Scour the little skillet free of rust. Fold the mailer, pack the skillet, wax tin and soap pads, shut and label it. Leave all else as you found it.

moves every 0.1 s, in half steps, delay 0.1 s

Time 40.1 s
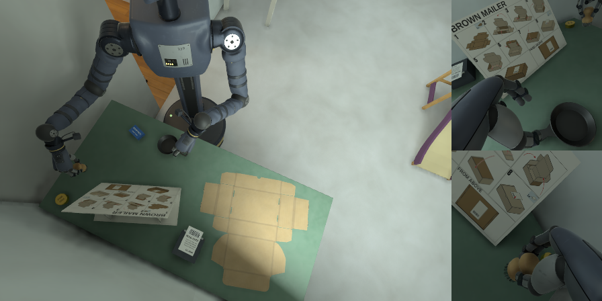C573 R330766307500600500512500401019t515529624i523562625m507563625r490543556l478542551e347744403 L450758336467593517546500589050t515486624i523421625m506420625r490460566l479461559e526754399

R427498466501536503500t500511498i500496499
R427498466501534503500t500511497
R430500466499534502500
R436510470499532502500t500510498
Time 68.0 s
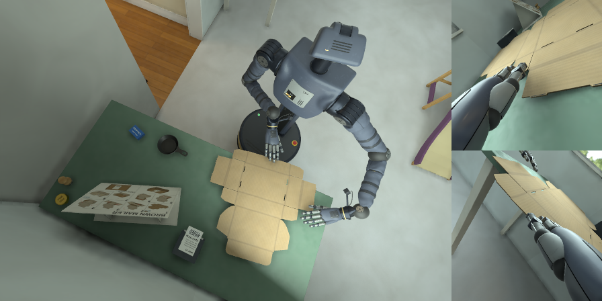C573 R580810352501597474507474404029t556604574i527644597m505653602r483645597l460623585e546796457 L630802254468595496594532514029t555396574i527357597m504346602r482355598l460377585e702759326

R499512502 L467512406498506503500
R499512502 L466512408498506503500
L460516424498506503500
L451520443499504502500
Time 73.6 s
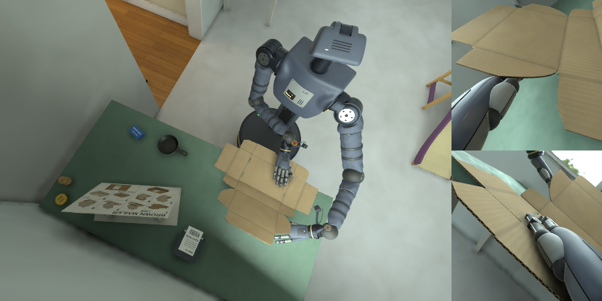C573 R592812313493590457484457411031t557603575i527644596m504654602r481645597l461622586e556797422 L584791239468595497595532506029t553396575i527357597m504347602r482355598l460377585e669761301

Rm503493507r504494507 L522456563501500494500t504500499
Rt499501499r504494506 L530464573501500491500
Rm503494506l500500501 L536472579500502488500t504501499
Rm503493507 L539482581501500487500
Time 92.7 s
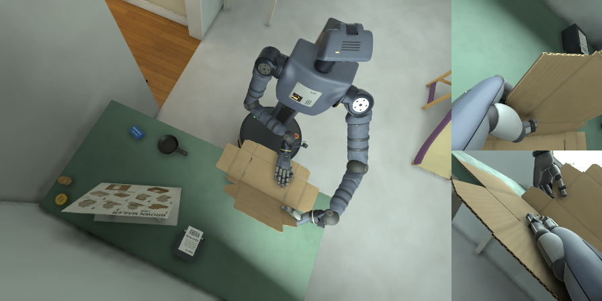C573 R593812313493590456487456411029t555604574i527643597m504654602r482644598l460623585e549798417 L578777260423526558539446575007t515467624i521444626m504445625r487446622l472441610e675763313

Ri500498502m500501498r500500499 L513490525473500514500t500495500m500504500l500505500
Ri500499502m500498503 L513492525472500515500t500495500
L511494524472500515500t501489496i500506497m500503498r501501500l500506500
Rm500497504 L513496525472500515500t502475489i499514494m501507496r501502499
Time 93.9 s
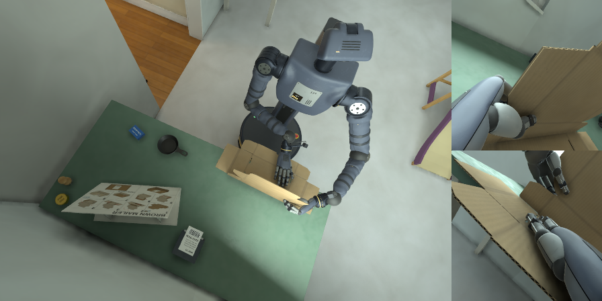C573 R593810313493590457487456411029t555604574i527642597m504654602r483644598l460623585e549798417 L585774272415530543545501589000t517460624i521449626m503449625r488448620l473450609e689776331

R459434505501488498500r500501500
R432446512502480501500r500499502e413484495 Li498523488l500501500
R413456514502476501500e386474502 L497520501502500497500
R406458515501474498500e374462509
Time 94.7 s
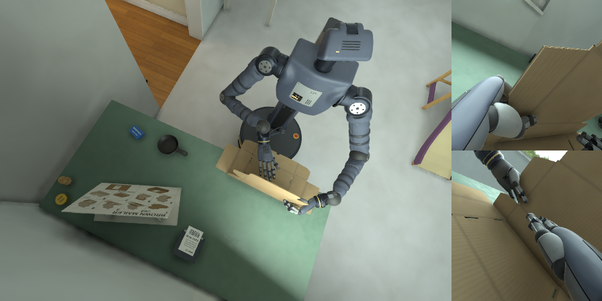C573 R562787318506590457515457411029t555604574i527644597m504653603r482645597l460623585e512785419 L585774272415530543545502589000t517460624i520449626m503449625r487449620l473451609e689776331

R403466515501472498500 Lt502465481i498523488l499501500
R403474515503472499500
R406484515503474499500
R411490515502476497500
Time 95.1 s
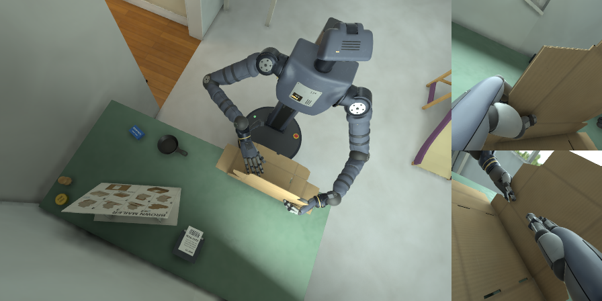C573 R542779322514591460534458416029t555604574i527644597m504653603r482645597l460623585e488763428 L585774272415530543545502589000t517461624i521449626m503449625r487449620l472451609e689776331

R412496513502478497500e463418536
R415498511501478498500e485458528
R415498511501476498500e501496522 Lt501465481r501501500l501502499
R408498516501474498500e505510510
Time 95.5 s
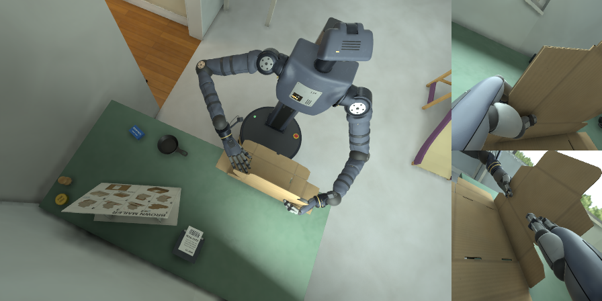C573 R523778325521591464547458423029t555604574i527644597m504653603r482645597l460623585e479746436 L585774272415530543545502589000t517461624i522449626m503449625r487449620l472451609e689776331

R400496517501472498500
R398496516503470499500
R417496512500474500500
R459502505500486500500
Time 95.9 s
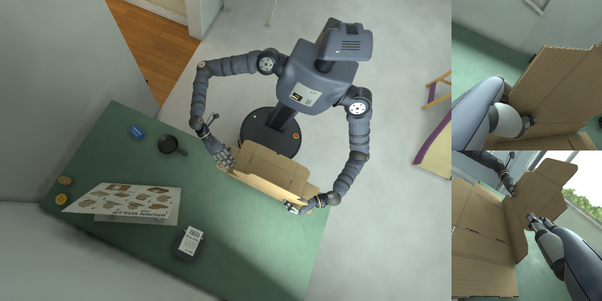C573 R501776329529590468562457434029t555604574i527644597m504653603r482645597l460623585e480748437 L585774272415530543545502589000t517461624i522449626m503449625r488449621l473451609e689776331

hold
R503504499
hold
hold
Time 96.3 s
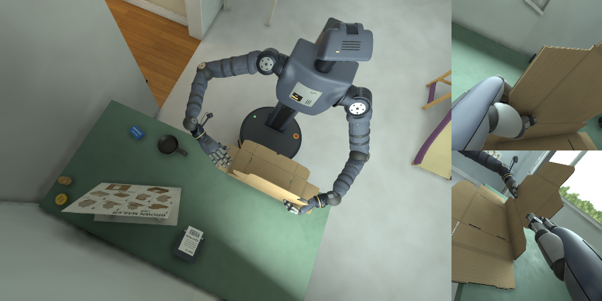C573 R499776330530590469564457436029t555604574i527644597m504653603r482645597l460623585e480749435 L585774272415530543545502589000t517461624i522449626m503449625r488449621l473451609e689776331

hold
R499506497 Lt500465481
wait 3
Rt502499500i500499501m500502497
Rt517483510i498491509m500498502r500498502
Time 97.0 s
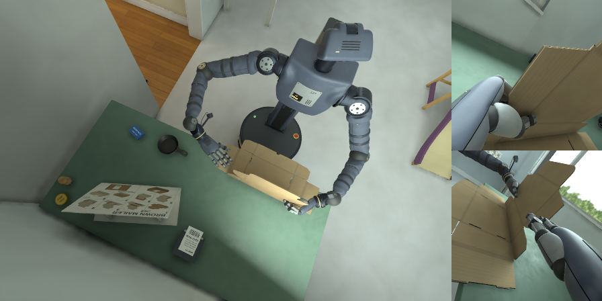C573 R499776330530591470564458436029t556604574i527644597m504653602r482645597l460623585e480749434 L585774272415530543545502589000t517461624i522449626m503449625r488449621l473451609e689776331

Rt522455528i496481518m500486512r502490510l502497503 Lt499465481m502512494
Rt504426543i495473521m500465520r503479517l505495507
Rt462410542i496474517m500461517r504474518l509488512
Rt445428525i498479511m499472508r503474514l509487512 Lm497510495
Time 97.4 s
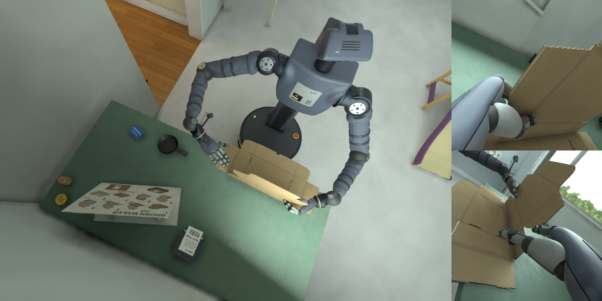C573 R499776330530591470564458436059t574550609i523621617m504629622r485630610l463619590e480749434 L585774272415530543545502589000t517461624i522449626m509449625r488449621l473451609e689776331

Rt451453506i499489505r502481508l506491508
Rt475478497m500495500
Rt489490497l502495503 Lm498511494
hold
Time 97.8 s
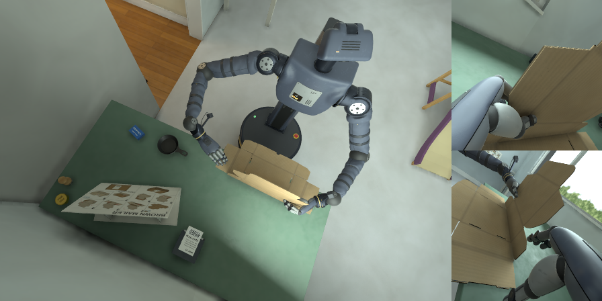C573 R499776330530591470564458436096t518490624i521606624m504608625r487607621l470606601e480749434 L585774272415530543545502589000t517461624i522449626m506449625r488449621l473451609e689776331

Re509520494
Rt499500500e519542488 Lm500512493l502502499
Re524548484
Re525546483
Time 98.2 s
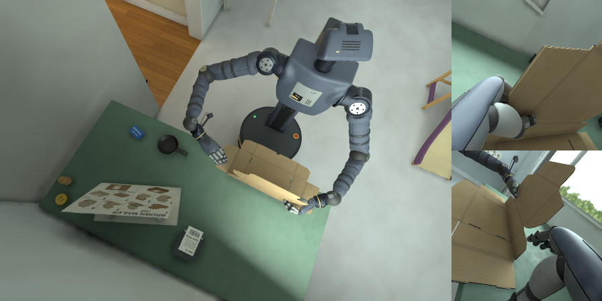C573 R499776330530590470564457436096t515487623i521606624m504607625r487607621l473601604e482754434 L585774272415530543545502589000t516461624i522449626m503449625r488449621l473451609e689776331

Re527546479 Ll501501499
Re530546474
Re528540475
hold
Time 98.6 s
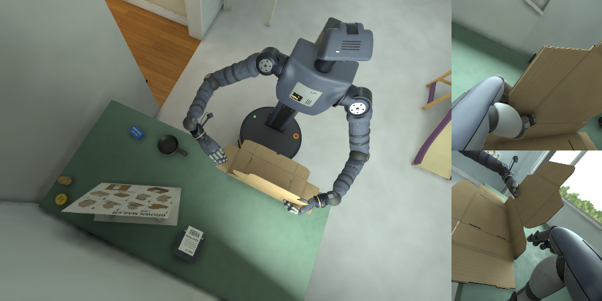C573 R499776330530590469564457436096t515488623i521606624m504607625r487607621l473601604e489764430 L585774272415530543545502589000t516461624i522449626m503449625r488449621l473451609e689776331

Lm502512493l501500500
hold
hold
Li497524487m497510494r499500500l499500500
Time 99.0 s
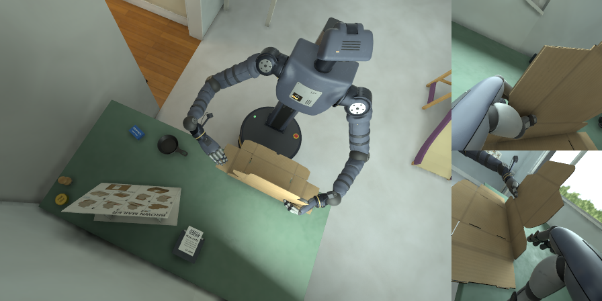C573 R499776330530591470564458436096t515488623i521606624m504607625r487607621l473601604e491767428 L585774272415530543545501589000t517461624i522449626m508449625r488449621l474450609e689776331

Rt500506501i500494501m500493500r500493500l500493503 L498520503
Rt500511501i500488501m500488500r500488500l500489505 L498524503
Rt500514501i500488501m500488500r500488500l500488504 L499528502t499466481m500512493r501501500l501501499
Rt500513500i500488500m500488500r500488500l499487502 Lt504465480i498521489m501510494r501503499l500501500
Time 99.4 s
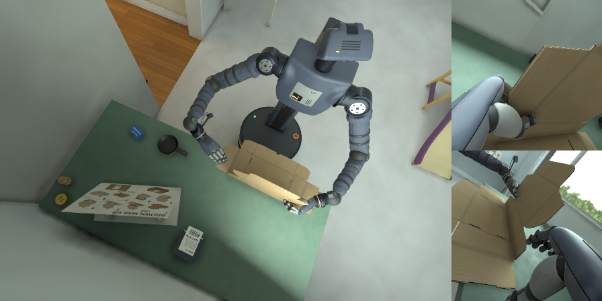C573 R499776330530591470564458436086t515496624i521596625m504598625r487598621l473591608e491767428 L585774272415530543545502589000t517460624i521449626m504449625r487448621l473450609e689776331

Rt500512500i500488500m500488500r500488500l499488500
Rt500513500i500489500m500488500r500488500l500489500
Rt500513500i500489500m500488500r500488500l500490500
R499502497t500511500i500488500m500488500r500488500l500495500
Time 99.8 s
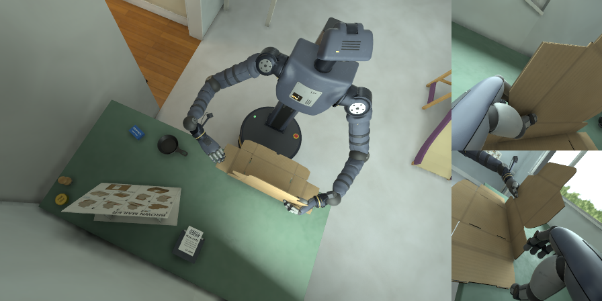C573 R499776330530591470564458436056t515511624i521582626m504583625r487583621l472576609e491767428 L585775272415530543545502589000t519459623i521448626m506448625r488449621l473450609e689776332

Rt500510500i500488500m500488500r500488500l500496500
Rt500509500i500495500m500490500r500495500l500497500
Rt500503500i500494500r500495500l500498500
Rt500503500r500497500
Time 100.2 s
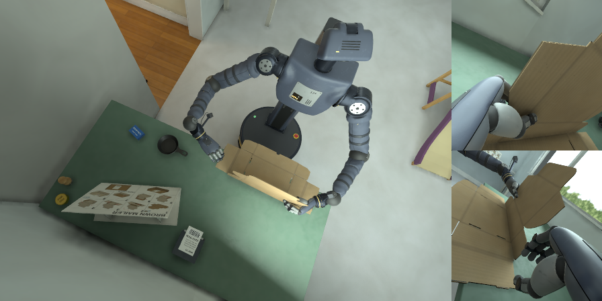C573 R499776330530591470564458436031t515524624i521571626m504570626r487571622l472571609e491767428 L585775272415530543545502589000t519459623i521448626m506448625r488449621l473450609e689776332

Rt500503499i500496499m500498499
Rt500501500i500499500m500499500
Rt500504499i500498499m500498499
Rt500508498i500495499m500497499
Rt500500501i500501500m500501500
Rt500498501i500502501
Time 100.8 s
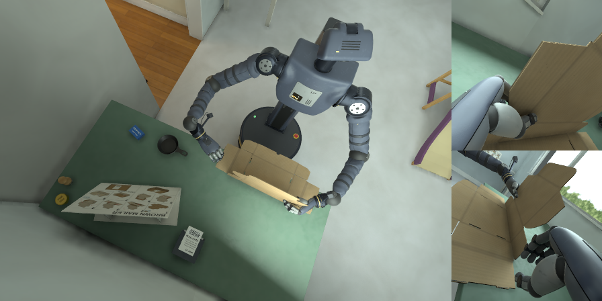C573 R499776330530591470564458436022t515529623i521565625m504566625r487568621l472570609e491767428 L585775272415530543545502589000t519459623i521447626m506448625r488449621l473450609e689776332

R502510489498496496500m500502501
R504526467491486488500
R506542445487480480500
R507548436485476479500
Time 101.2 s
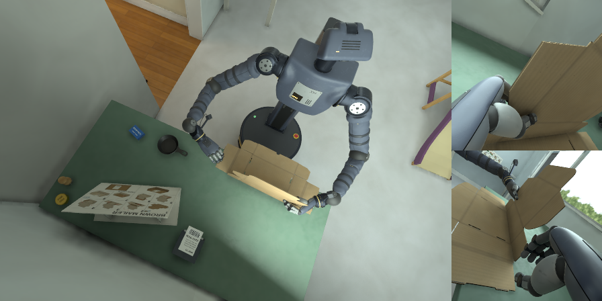C573 R499778327535588468565453440025t515527624i521567626m504568625r487568621l472570609e492769424 L585775272415530542545502589000t519459623i521448626m506448625r488449621l473450609e689776332

R506546438486478482500
R501536434488484485500
R504526434492490490500
R518514441
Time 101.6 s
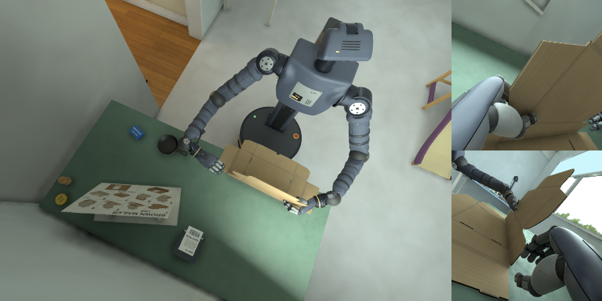C573 R501786314552578466565438457026t515527624i521567626m504568625r487568621l472570609e497770404 L585775272415530542545502589000t519459623i521447626m506448625r488449621l473450609e689776332

R536506454500500500500
R548502476
R554504503500504500500
R553504536500508500500
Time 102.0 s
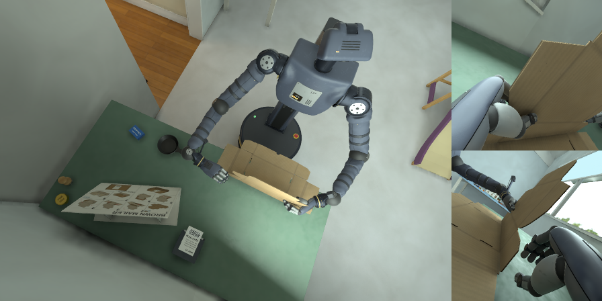C573 R508787304555577466565436459026t515527624i521567626m504568625r487568621l472570609e501769395 L585775272415530543545502589000t519459623i521447626m506448625r488449621l473450609e689776332

R554502553500512500500
R563500551500516500500
R571502537500518500500 Lt501467481r500503499l500502499
R573502522500524500500
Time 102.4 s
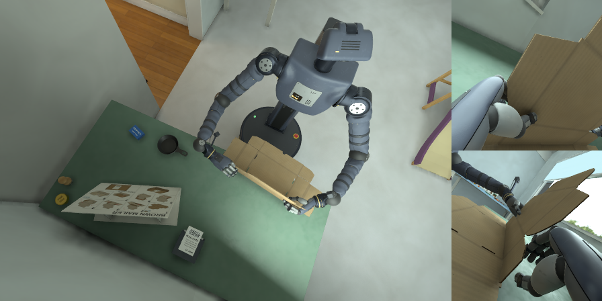C573 R521787313551577462561436453025t515527624i521567626m504568625r487568621l472570609e505780413 L584775272415530543545502589000t520458623i521447626m506448625r488449621l473450609e689776332

R571504511500528500500 Lt501468482i498525488l500502499
R567502502498532499500
R565502491498536499500i500503500
R559502478500536500500i501505500m499500500 Lt499470483i498527487m499511495
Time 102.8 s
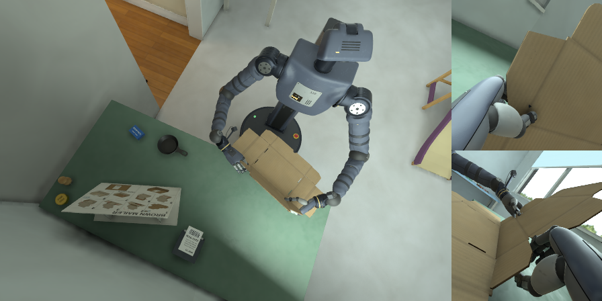C573 R535787317542577452550436442024t515527624i521563625m504567625r487568621l472570609e512786427 L585776271415531543545501589000t520457622i521445627m505449625r488451620l473451608e689776332

R556502467502536501500i501507501
R553502460502536501500i501508501
R539500472501524503500e546520484 Lt499469483i498526488r500502499
R506500501502498504500i500504500e480492497
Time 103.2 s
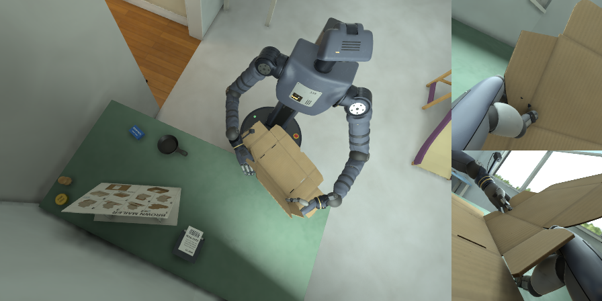C573 R545787311529576441531435431026t515527624i521568626m503567625r487568621l472570609e523792430 L586776271415530544546500589000t523457622i521444627m502451625r488451620l473451608e689776331

R473504528502476504500i500499500m501500500
R454504535502468504500i500497500
R450502530502468501500
R446502518502466501500
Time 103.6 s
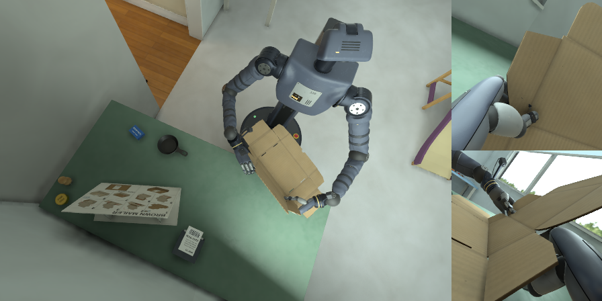C573 R542787315534577445540436435027t515527624i521569626m504567625r487568621l472570609e513787432 L584777273416531545547500588000t522458623i521445627m502451625r488452620l473451608e689776332

R441502511500466500500i500499500
R437500506500466500500
R444496510502472504500
R459482517508486510500
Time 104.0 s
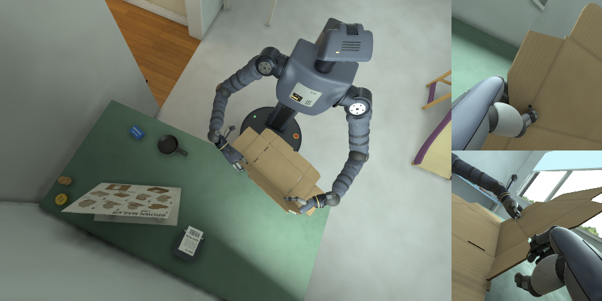C573 R531787318547577456555436447026t515527624i521567626m504567625r487568621l472570609e505781426 L584777272416531544547500589000t522457623i521446626m502451625r488452619l473451608e689776332

R474472524517500515500
R482462529521510520500m499500500 Lt499468481m503508495
R486460529522514521500
R488460528522514521500
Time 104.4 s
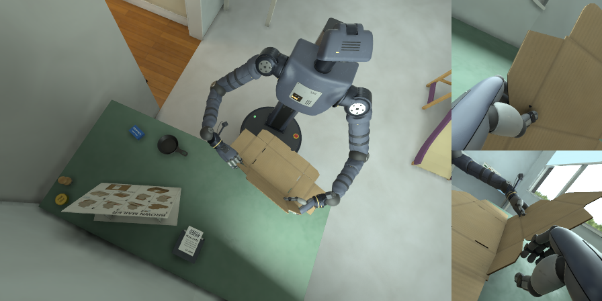C573 R523781323540585466563448442025t515527624i521567626m504567625r487568621l472570609e497774427 L585777272416531544546500589000t522457622i521446627m502451625r488453619l473452608e689776332

R488460528522514521500
R488458528521514523500
R490466524517512518500m501500500
R494482513509506508500
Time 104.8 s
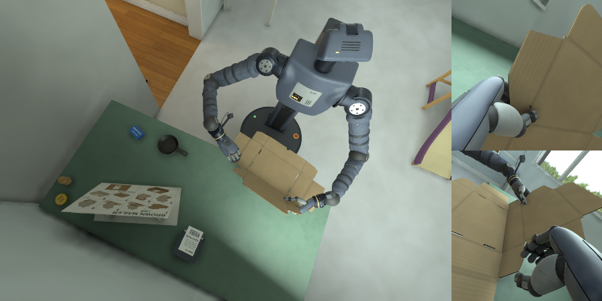C573 R520772330521595477563469429025t515527624i521567626m503567625r487568621l472570609e488763430 L584777272416531543546500589000t522457622i521445627m504451624r488453619l473452608e689776332

hold
hold
R513510487502500504500 L496502491514500492500
R529518473507502507500 L493500484527502486500
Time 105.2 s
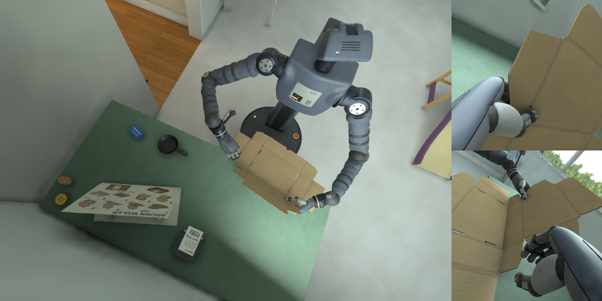C573 R519770332517597481562474426026t515527624i521567626m504567625r487568621l472570609e486761430 L584777272415531543546500589000t522457622i521445627m504451624r488453619l473452608e689776332

R536520466509502508500 L492500479534502483500
R533520466507502507500 L492500479534502483500
R533518469507500507500 L494498480534502483500
R533518469507500507500 L493498481533500485500t500468481m501507496
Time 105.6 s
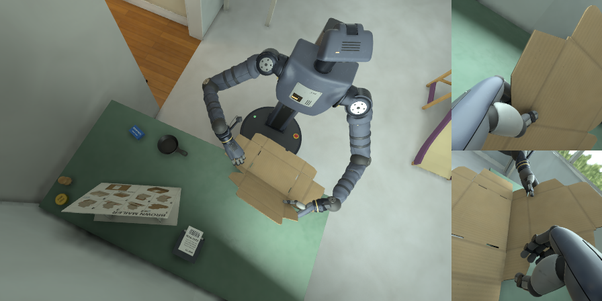C573 R525774325512598486562482424025t515527624i521567626m504567625r487568621l472570609e488763420 L583777268420529552546475585000t522457622i521445627m504451624r488453619l473452608e686771324

R532520468507502507500 L490500478529498487500e479472466
R532520468507502507500 L487502471523494493500
R533520469507502507500 L487502464517486499500
R533518469507500507500 L487504464511484502500
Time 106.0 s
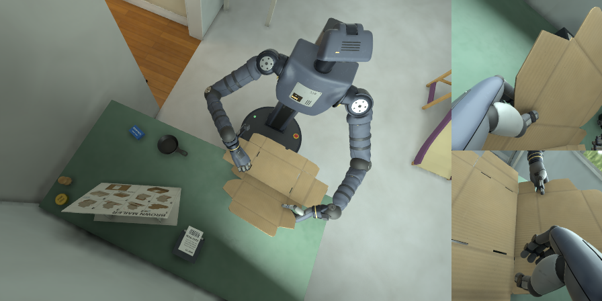C573 R532777319506600492562490422026t515527624i521567626m504567625r487568621l472570609e491764409 L581777263421524556541453578000t523457622i521446627m505451624r488453619l473452608e681766317

R535518467507500507500 L490504478505488503500
R535520467507502507500
R533520469507502507500 L500502500
R530516471507500507500
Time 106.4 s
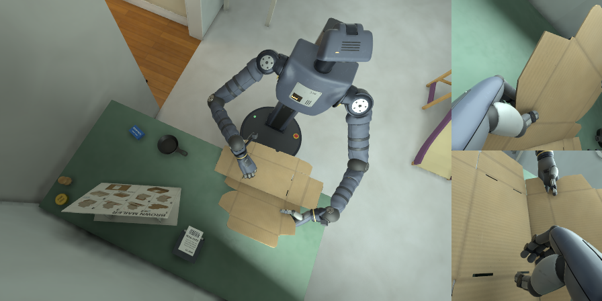C573 R539781312501600499562498422026t515527624i521567626m504567625r487568621l472570609e496765398 L579777258416521551535450579000t523457623i521446627m505451624r488453619l473452608e678766316

R519510481
hold
hold
hold
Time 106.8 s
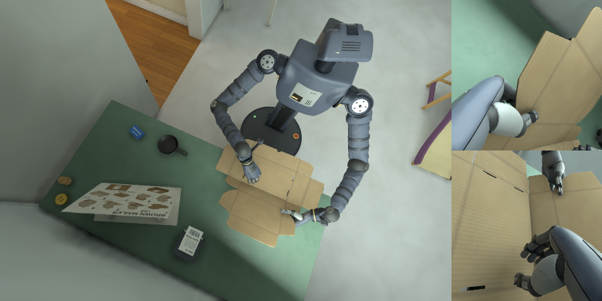C573 R544783308498600502562503422026t515527624i521567626m504567625r487568621l472570609e499764392 L579777258416521551535450579000t523457623i521446627m505451624r488453619l473452608e679766316

hold
hold
R501502503 Lt500467480m499506497
hold
hold
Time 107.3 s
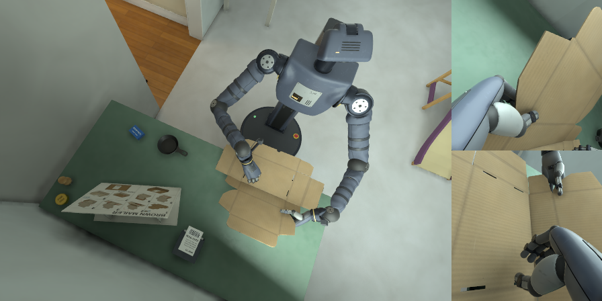C573 R543783308498600502562503422026t515527624i521567626m504567625r487568621l472570609e499764392 L579777258416521551535450579000t523457623i521446627m505451624r488453619l473452608e679766316

Lm500505498
hold
L500502500499500502500
R503504507 L500502500488500504500
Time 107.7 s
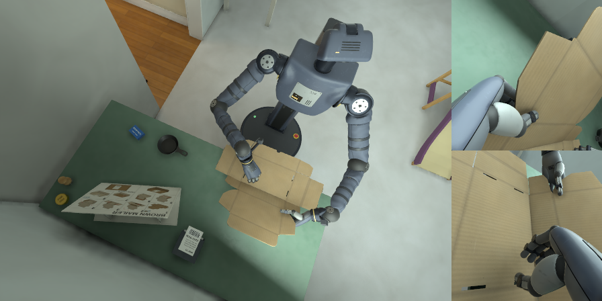C573 R543783308498600502562503422026t515527624i521567626m504567625r487568621l472570609e499765392 L579777258416521551535450579000t523457622i521445627m503451624r488453619l473452608e679766316

R506508513 L501502498476502509500t501467480m501504498
R508510517 L503504499469502511500
R507514516 L503502499470502510500
R505532510 L500502500480500506500
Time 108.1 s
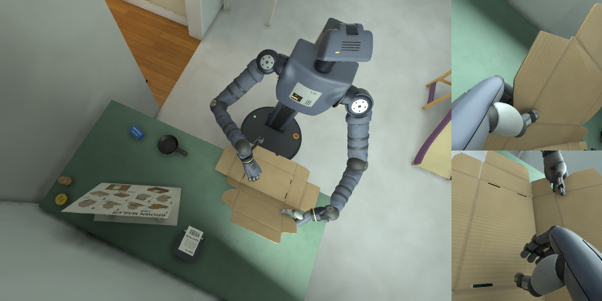C573 R544784311498600502562503422026t515527624i521567626m504567625r487568621l472570609e498765394 L579777258416524548538465585000t523457622i521445627m504450625r488453619l473452608e679769318

R502550504
R499554502
R500544500 L502502501499500502500
R500526500 L508496514489500507500
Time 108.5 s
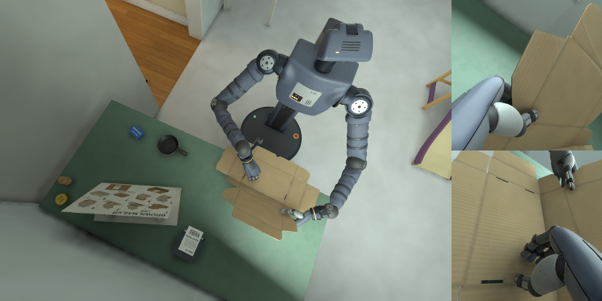C573 R545793312498600502562503422026t515527624i521567626m504567625r487568621l472570609e499769398 L579777257415526545539474588000t523456622i521445627m504450625r488453619l473452608e679770320

L515488526477500514500
L516490531471500517500
L515492533471500517500
Ri500502501 L514492537472502515500
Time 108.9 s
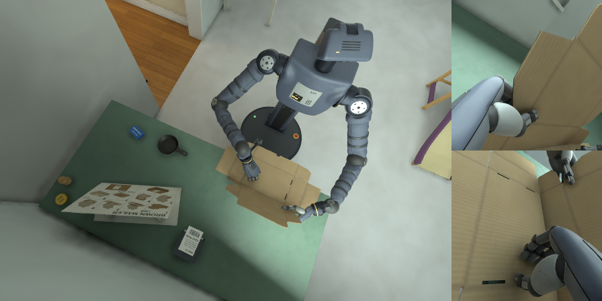C573 R545794311499600501562501421025t515527624i521566625m504567625r487568621l472570609e500770398 L582776262413526541540491591000t523456622i521445627m504449625r488453619l473452608e683774326

R498514503i500503501 L514496537474502512500
Rm499501500 L509506527481500504500
L503516514489500498500
Ri499505501 L497522508493500493500
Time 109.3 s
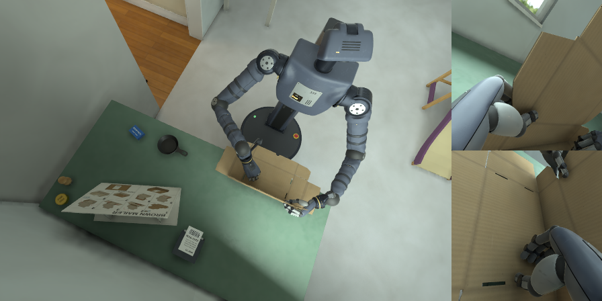C573 R545795312499600501562501422024t515527624i521565625m504567625r487568621l472570609e500770398 L585775269411527536540512591000t523456622i522445627m504449625r488452620l473452608e687780335

R497506501i499506501 L495526504496500491500m501507497r501503499
R496478502 L495526504
R490448501500500500500i500506501 L495524504501502494500t500470481m501508496
R468442506494498494500i501500500 Lt499471483i497527487r500501500
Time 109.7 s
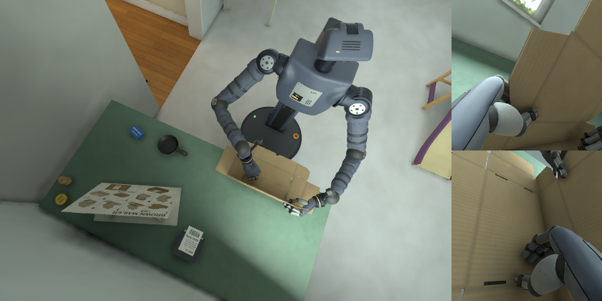C573 R545793312498600502562502422027t515527624i520569626m503568625r487568621l472570609e499769398 L585776269411532534540515591000t525454622i522444627m504449625r488453620l473452608e688780335

R442456513490496489500i501498500 L500510500i497528486m500504498
R421472521485492486500i500497500 L500506500501500498500
R405480523482490484500 Lt497472483m500502500
R400486525483490482500
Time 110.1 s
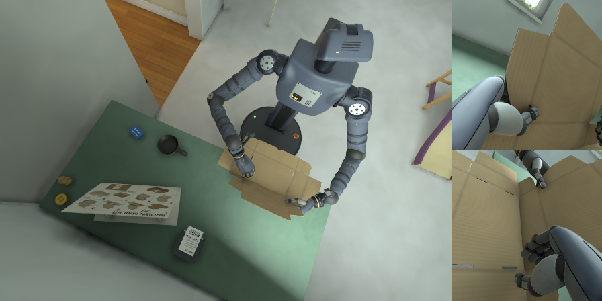C573 R534783314505600494564492424026t515527624i521569626m503568625r487568621l472570609e493765405 L585779269412533534540514590000t526454621i521444627m504453624r488454620l473452608e688780335

R401486526481490481500
R403486524480492483500
R401488523482492484500
R401488523482490484500
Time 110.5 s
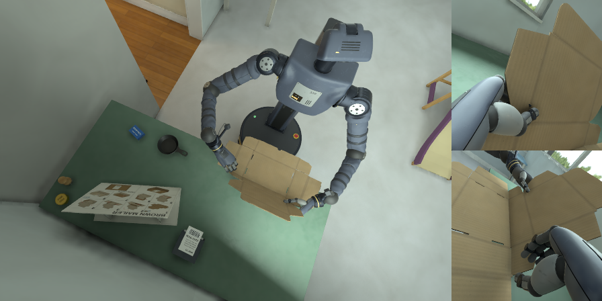C573 R513779319519596481567473431026t515527624i521568626m503568625r487568621l472570609e488763418 L585779269412533534540514590000t526454621i521444627m504453625r488454620l473452608e688780335

R408488523482490484500
R444494514490494489500
Lt496472483m500502498r500501500
hold
